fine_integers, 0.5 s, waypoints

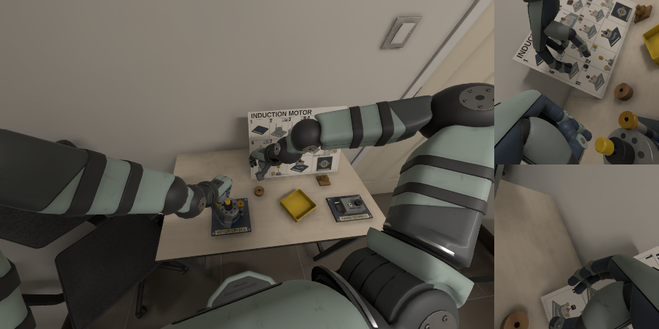R 465 -162 174, 0 0 -100, 96 29 0, 40, tips 12 13 104, 20 66 106, 5 65 105, -8 34 56. L 397 -32 164, 9 -7 -99, -77 63 -11, 0, tips 18 -37 68, 15 -39 104, 5 -36 62, -8 -34 56. Base. Head -16 51. Camera 128 -23 646, 61 -18 -78, -28 -96 0
46456,-16186,17365,-18733,-25208,-30,3973,1217,1335,10429,1971,6590,10561,540,6547,10533,-806,3357,5565,39718,-3158,16411,-13228,27860,-1555,0,1807,-3692,6775,1476,-3934,10434,527,-3625,6225,-829,-3357,5577,0,0,0,-2821,8849

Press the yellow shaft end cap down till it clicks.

46431,-16177,17343,-18738,-25211,-37,3966,1236,1364,10430,1968,6639,10561,537,6554,10529,-805,3356,5575,39657,-3154,16392,-13219,27854,-1559,8060,1295,894,10360,1779,-8941,10387,527,-8800,10581,-827,-3358,5566,0,-2,0,-2818,8848
